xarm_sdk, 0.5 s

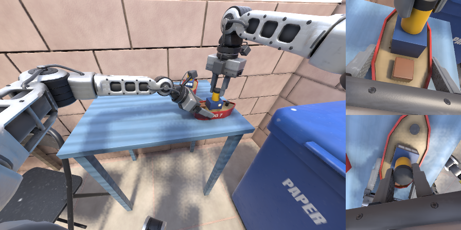R 556 -43 106, 0 0 -100, -56 -83 0, 30. L 542 -12 31, 34 -76 -55, -91 -41 0, 88. Base. Head 15 39. Camera 123 22 315, 75 19 -63, 25 -97 0
right.set_servo_cartesian([555.8, -43.1, 106.2, -179.9, 0.1, -34.0])
right.set_gripper_position(228)
left.set_servo_cartesian([542.4, -12.5, 30.7, -179.5, -56.9, -66.5])
left.set_gripper_position(679)
base.move(0.0, 0.0, 0.0)
head.move(14.6, 39.2)

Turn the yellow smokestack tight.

right.set_servo_cartesian([555.8, -43.1, 106.2, -179.9, 0.1, -97.5])
right.set_gripper_position(198)
left.set_servo_cartesian([542.1, -12.8, 30.6, -179.8, -56.9, -66.4])
left.set_gripper_position(632)
base.move(0.2, 0.0, 0.0)
